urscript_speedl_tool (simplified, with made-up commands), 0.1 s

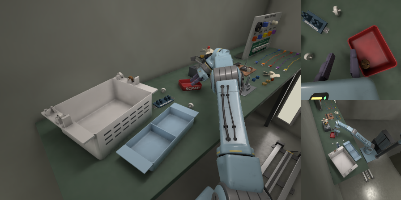R 245 435 868, -67 74 4, 10 4 99, 42. Base. Camera 1387, 0 55 83, 100 0 0

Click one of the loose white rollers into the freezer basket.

speedl(in_tool([0.026, -0.110, 0.031, 0.49, 0.00, -0.50]), a=5)
rq_move(107)
set_base([0.000, 0.000, 0.00])
